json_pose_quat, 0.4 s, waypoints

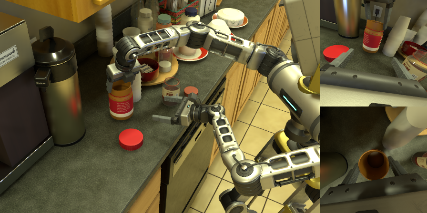R 591 -346 141, 10 -33 -94, -95 -30 1, 80. L 455 -253 79, 78 -60 -17, -61 -79 0, 110. Camera 772 701 934, -24 -73 -64, -96 28 3
{"right": {"position": [0.591, -0.346, 0.141], "rotation": [0.106, 0.796, -0.580, 0.138], "gripper": 0.080}, "left": {"position": [0.455, -0.253, 0.079], "rotation": [0.208, 0.726, -0.245, 0.608], "gripper": 0.110}}

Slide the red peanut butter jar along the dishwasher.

{"right": {"position": [0.531, -0.308, 0.156], "rotation": [0.105, 0.793, -0.584, 0.140], "gripper": 0.070}, "left": {"position": [0.454, -0.252, 0.080], "rotation": [0.207, 0.726, -0.247, 0.608]}}
